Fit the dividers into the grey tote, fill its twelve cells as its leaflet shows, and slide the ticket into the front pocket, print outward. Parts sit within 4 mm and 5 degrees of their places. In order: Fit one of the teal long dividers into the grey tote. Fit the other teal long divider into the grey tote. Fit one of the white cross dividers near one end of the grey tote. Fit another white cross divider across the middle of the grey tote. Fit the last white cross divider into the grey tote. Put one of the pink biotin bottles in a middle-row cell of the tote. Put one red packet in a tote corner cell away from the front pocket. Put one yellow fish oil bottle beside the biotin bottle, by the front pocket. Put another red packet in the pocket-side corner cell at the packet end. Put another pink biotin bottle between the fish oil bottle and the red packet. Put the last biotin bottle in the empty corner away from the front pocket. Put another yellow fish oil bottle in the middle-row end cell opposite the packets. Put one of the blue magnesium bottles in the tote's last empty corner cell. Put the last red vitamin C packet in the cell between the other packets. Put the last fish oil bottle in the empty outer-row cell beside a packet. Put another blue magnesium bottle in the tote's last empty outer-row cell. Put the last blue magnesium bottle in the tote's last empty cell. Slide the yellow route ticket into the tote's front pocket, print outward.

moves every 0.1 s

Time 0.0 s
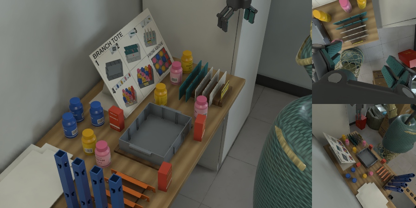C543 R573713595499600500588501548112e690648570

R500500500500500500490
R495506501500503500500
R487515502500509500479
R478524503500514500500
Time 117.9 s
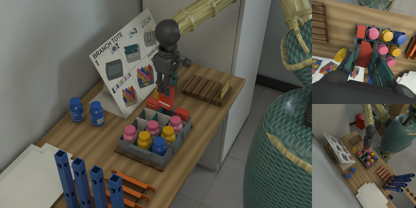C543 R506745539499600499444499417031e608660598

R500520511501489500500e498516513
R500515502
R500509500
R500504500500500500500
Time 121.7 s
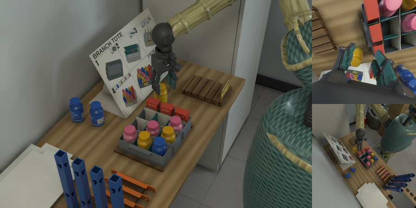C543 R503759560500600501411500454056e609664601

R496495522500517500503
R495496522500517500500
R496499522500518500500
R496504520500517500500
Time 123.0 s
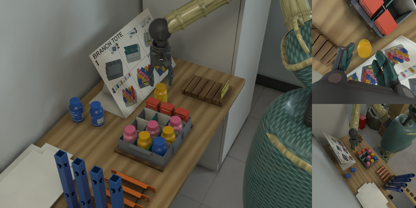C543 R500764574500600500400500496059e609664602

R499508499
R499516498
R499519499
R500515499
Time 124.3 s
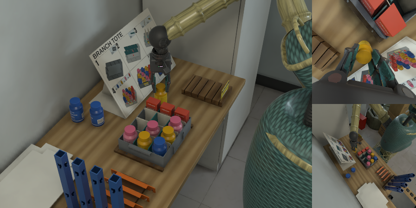C543 R500771574500600500400500496038e606666602

R500484500500503500500
R500467500500506500500e511489494
R499454498500509500500e513484491
R498450495500511500500e511480486
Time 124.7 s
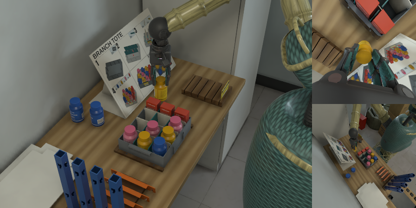C543 R500760573500600500400500504038e610662600

R493452486501512500500e503477480
R490459473501511500500
R485471461501511500500
R482481455500512500500
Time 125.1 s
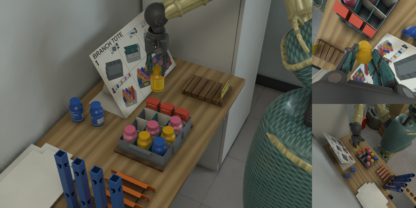C543 R496742563500600501402499521038e608652590

R481486452500512500500
R481489453500511500500e475486470
R484504458500511500500e475492474
R488520466500511500500e475496479
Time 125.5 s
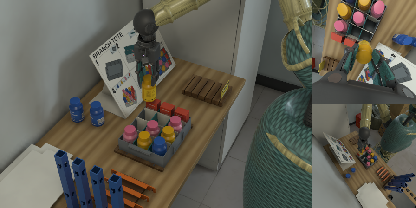C543 R488739543500600501408500538038e598645576

R493527481500509500500
R498524493500506501500
R500517500
R501510500500501500500
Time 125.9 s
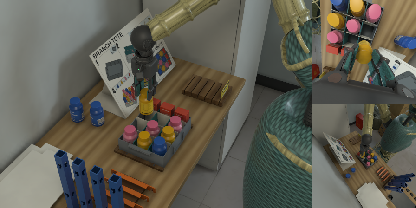C543 R486749538500600501412499547038e592645572

hold
R500502500
hold
hold
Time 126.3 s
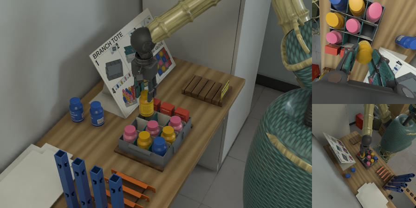C543 R486751538500600501412500547038e591646572

hold
hold
R500502499
R499507499499500500500
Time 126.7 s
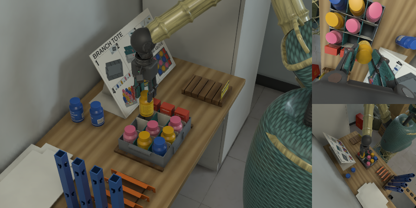C543 R486751538500600501412500547038e591646572

R499515500
R500524500
R501533500
R500538499e485512504
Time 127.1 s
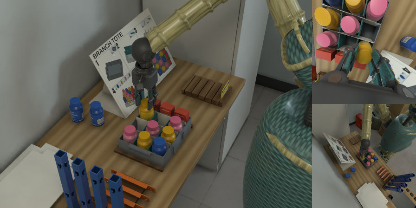C543 R486763538500600500412500547038e587649573

R500532499
R500520501500500500510
R501507500
R501502499
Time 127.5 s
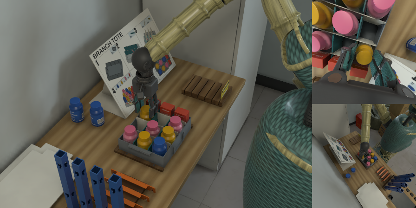C543 R486771538500600500412500547048e583652574

hold
hold
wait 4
R500499500
hold
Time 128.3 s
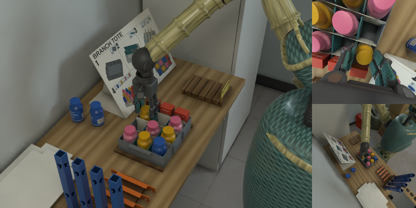C543 R486771538500600500412500547048e583652574

hold
R500500500
hold
R498491500500501500500
R496476501500504500500
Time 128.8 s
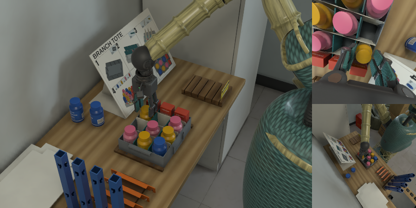C543 R485768538500600500412500548048e583651574

R485468502500508500503
R468471504500511500500
R453482506500513500506e474507487
R447492508500514500500e465514486
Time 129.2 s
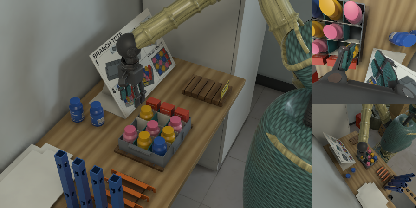C543 R471757540500600500422500562055e579651569

R445497509501515500500e461518484
R444499508501515501500
R445501508500514501505
R447504508500514501500
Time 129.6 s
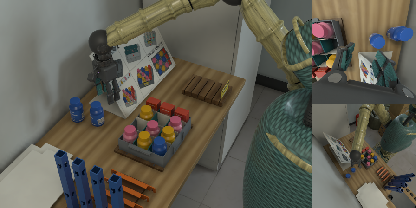C543 R447757544501600499437501578060e562659562

R456510507501512501500
R471517504501509501500
R486517502501506501500
R496512501
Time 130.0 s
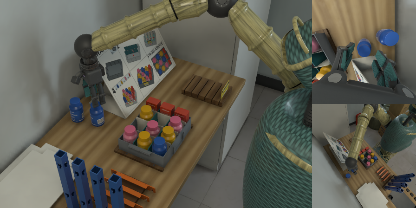C543 R437763546500600500447500585060e551668557

R500507500
R500504499
R500502500
hold
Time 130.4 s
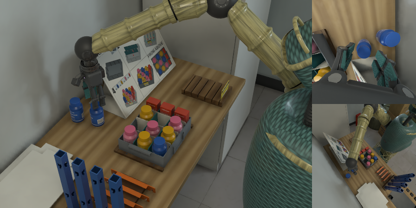C543 R437765545500600500447500585060e550669557

hold
hold
R500507500
R499515500
R499518499
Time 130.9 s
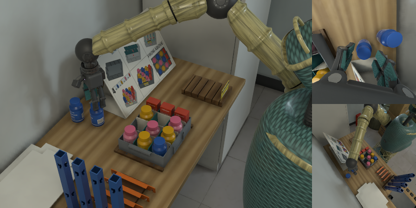C543 R437768545500600500447500585060e549670557

R499515500e496508505
R500509500e498506505
Re500503502
hold
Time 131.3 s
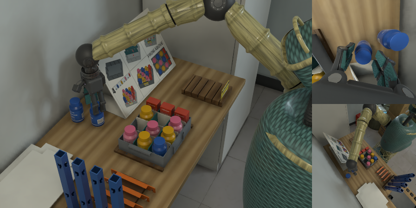C543 R436772546500600500447500585060e548672558

R501499499500500500474
hold
R500500500
hold
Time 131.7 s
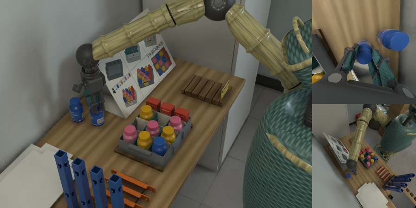C543 R436772545500600500447500585038e548672558

hold
hold
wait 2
R505486497500497500500
R512472494500493500500
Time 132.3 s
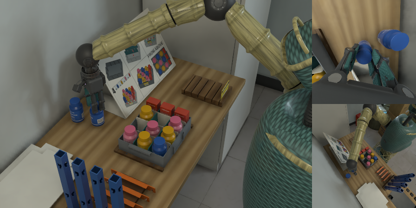C543 R437770545500600500445500584037e549671558

R525466488500490500500
R536468483500487500500
R542473480499486499500
R544475478499486499500
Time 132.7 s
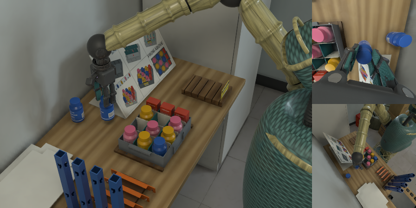C543 R451757538499600500431499573037e562658560

R544477478500486499500e535476509
R544477478500486499500
R544480478500486499500
R541485480500487499500
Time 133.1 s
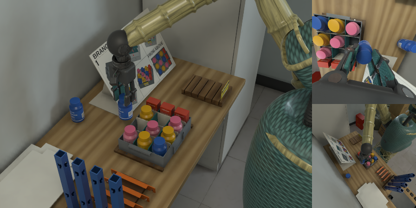C543 R469748529499600501418499557037e577648562

R531497485499490499500
R519509491499492499500
R508512496
R502509498
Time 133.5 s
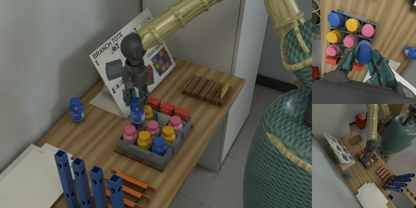C543 R479749525500600500412500547037e583645564

R500504499
R500502500
hold
hold
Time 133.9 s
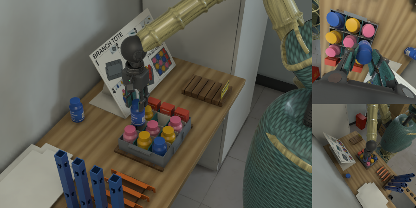C543 R479751525500600500412500547037e582646564

hold
R500503500
R500508500
R501516500499500501500
R501524500e492508506
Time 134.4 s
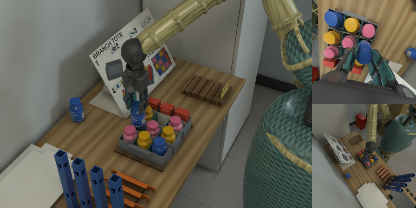C543 R479754525499600500412500547037e581647565

R501533500500500500500e487511505
R500539500
R500532500
R500519500500500500510
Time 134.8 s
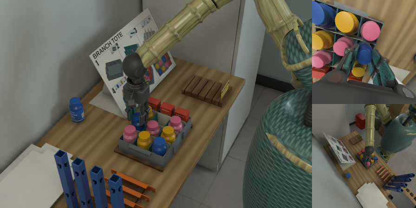C543 R479769525500600500412500547037e575651566

R501508500
hold
hold
hold
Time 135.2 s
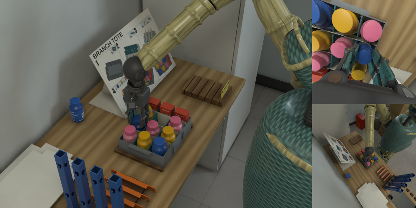C543 R479771525500600500412500547042e574652566

hold
hold
hold
R497483501500499500500
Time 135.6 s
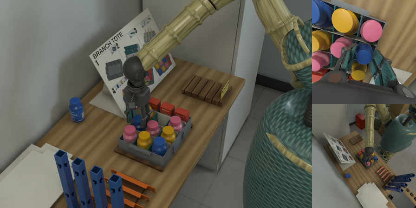C543 R479771525500600500412500547048e574652566

R492468503500498500503
R479464509500496500500
R464472515500495500504e488512505
R452482520500495500500e477520504
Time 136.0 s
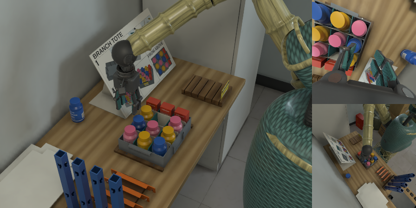C543 R468757530500600500409500542053e574653567

R448489522500495500500e471524501
R448492522500495500500e468526498
R447493522501495500504e467528495
R447493522501495501500
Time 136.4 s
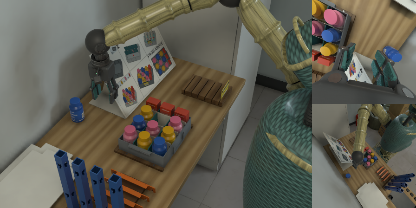C543 R446753539501600500406501535057e561664566

R447493522501495501500
R447493522500495501500
R448496522500494501503
R453509520501495501500
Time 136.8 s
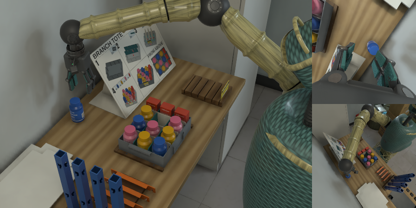C543 R424750549500600499404501527060e545678561

R462523516501495501500
R477530509501496501500e479532495
R491528504501497501500e491518502
R499519500e497508504
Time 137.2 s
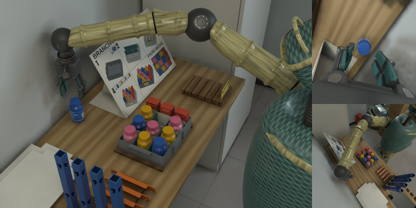C543 R416761552500600499403500522060e535692557

R500510499
R499506499
R500503500
hold
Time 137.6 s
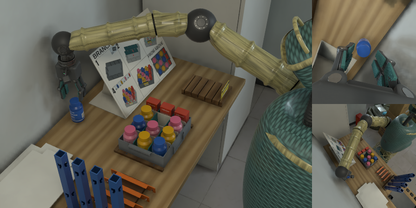C543 R415764552500600500403500522060e535693558

hold
hold
R501508498
R501516496
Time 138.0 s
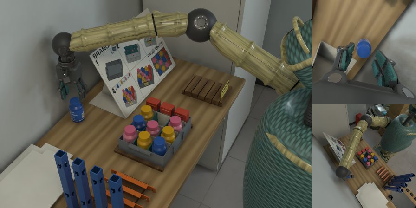C543 R416766552500600500403500522060e535693558

R501520497
R500517499
R500509500
hold
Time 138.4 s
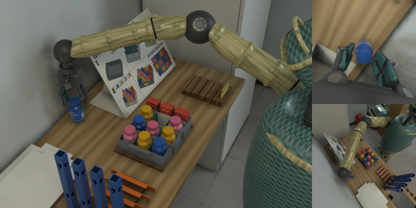C543 R416772551500600500403500522060e535695559

hold
R500500500500500500475
hold
hold
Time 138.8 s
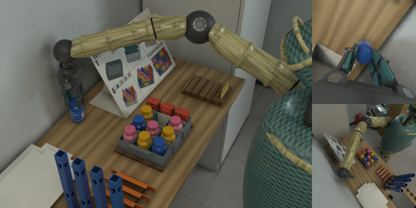C543 R416772551500600500403500522038e534695559

hold
hold
R501500500500500500496
hold
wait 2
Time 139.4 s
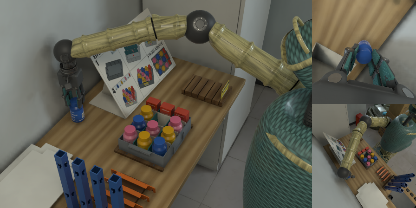C543 R416772551500600500403500522037e535695559

R500483499500501500500
R500466499500502500500
R505451498500503500500
R513450497500503500500e514473500
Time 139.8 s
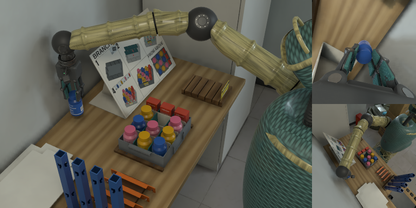C543 R417760551500600500403500525037e536689557

R529460494500504500500e527463511
R543474491500504499500e537459518
R552484488500504499500e542458520
R555490486500504499500
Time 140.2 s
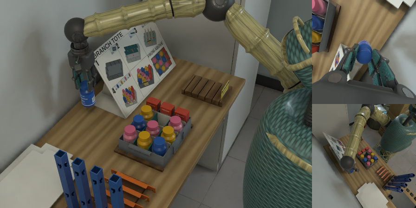C543 R433747547499600501405499530037e551672563

R556493486499504499500
R556494487499504499500
R556494488499504499500e543471512
R555493487500504499500e543474510
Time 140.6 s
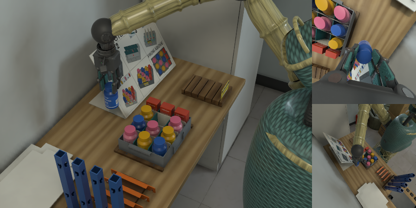C543 R456744541499600500407499536037e570657569

R555493486500504499500
R555493486500504499500
R555493487499504499500
R555494487499504499500e542480505
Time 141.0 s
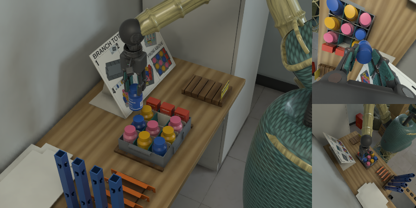C543 R480741535499600500409499541037e589646571

R553502488500504499500e538484505
R547510488500504499500
R531519492
R514523496500502499500
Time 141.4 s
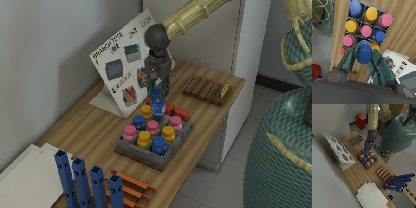C543 R499745531499600501411499546037e602640572

R504518499
R501510500
R501504500
R500502500
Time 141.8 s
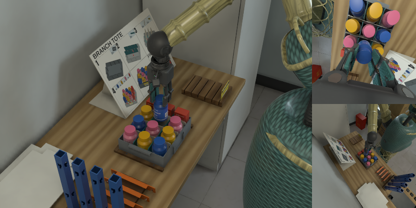C543 R500750531500600501412500547037e600641572

hold
hold
hold
R499503500
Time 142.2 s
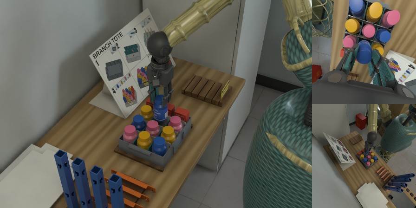C543 R500751531500600501412500547037e600641572

R498507500501500499500
R499515499
R500524499501500499500
R500534500e483509501
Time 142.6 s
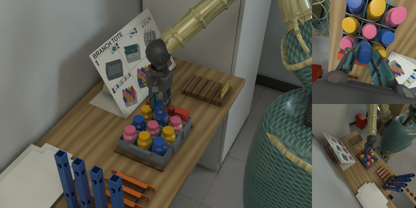C543 R499759530501600502412500547037e596642571

R500538501e482511503
R500531500e485509502
R501519499500500500510
R501508499
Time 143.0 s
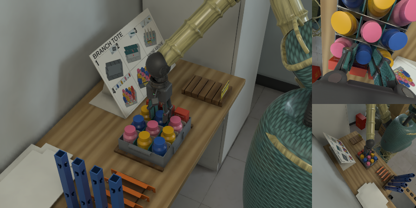C543 R499771530502600502412501547048e589646571

hold
hold
R500500500
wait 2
R503487502500504501503
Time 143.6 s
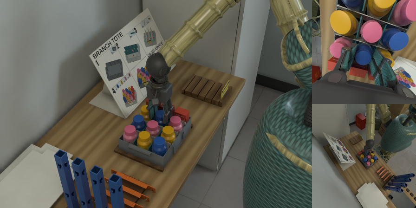C543 R499771531502600502412500547048e589646571

R507476504500508501508
R518476511500513501500
R527485518500517500504
R532493523500519500500e536487502
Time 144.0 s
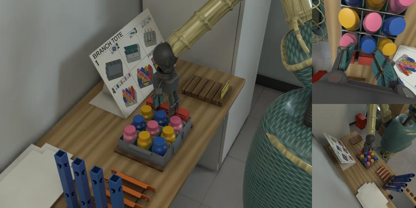C543 R506763535501600502422499562060e601640570

R534498523500520500505e535489502
R535500523500520500500e534489500
R534500523501519500505e534490498
R534500523501519500500e534491497
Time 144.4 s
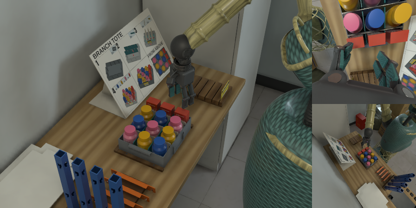C543 R521762546500600501443499582071e616636571

R534500523500519500504e534491496
R534499523500519500500e534491496
R534500523500519500505
R534500523500519500500
